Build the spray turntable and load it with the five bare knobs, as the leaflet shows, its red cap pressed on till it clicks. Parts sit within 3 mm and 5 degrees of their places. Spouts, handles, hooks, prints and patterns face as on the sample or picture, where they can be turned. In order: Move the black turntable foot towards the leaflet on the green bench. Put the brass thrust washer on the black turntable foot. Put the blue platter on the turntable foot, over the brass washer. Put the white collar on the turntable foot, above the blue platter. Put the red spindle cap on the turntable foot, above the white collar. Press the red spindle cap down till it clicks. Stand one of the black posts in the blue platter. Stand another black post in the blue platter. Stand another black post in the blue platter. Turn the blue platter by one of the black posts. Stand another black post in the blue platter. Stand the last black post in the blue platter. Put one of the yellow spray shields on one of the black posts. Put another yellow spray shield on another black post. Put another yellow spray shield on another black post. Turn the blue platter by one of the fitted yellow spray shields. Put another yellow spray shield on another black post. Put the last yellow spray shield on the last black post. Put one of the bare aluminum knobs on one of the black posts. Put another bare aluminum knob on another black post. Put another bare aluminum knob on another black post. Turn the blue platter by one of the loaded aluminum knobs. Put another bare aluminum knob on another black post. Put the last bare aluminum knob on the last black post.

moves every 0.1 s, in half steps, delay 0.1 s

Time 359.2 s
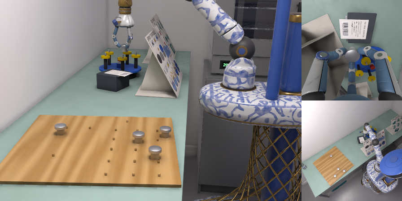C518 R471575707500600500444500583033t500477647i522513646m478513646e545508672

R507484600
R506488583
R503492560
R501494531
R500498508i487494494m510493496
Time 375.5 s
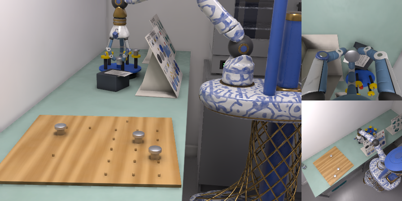C518 R468584675500600499420500560034t500477646i522513646m477513646e548505668

R497480610
R497482608
R497480608
R497480610
R497480610
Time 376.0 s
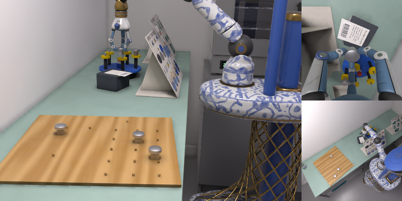C518 R466578709500600499420500560034t500477646i522513646m477513646e544510684

R497482610
R497488608i489492495m512494495
R497498598
R499518563
R499532524
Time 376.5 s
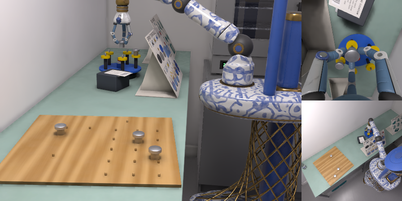C518 R466576734500600499420501560033t500477646i522512646m478513646e539523698

R499526504
R500512500
hold
hold
hold
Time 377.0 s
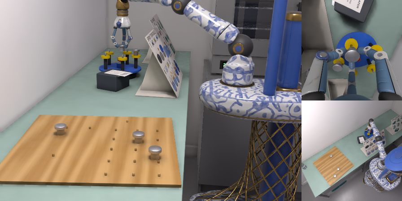C518 R466581735500600499420500560033t500476646i522512646m478513646e538524699

R500500500
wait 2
R502512498
R505524497
R503524497
R500518498i488494495
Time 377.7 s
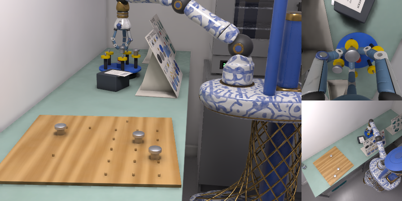C518 R466584735500600500420500560033t500476646i522512646m478513646e539523699

R500514500
R500512500
R500508500
hold
hold
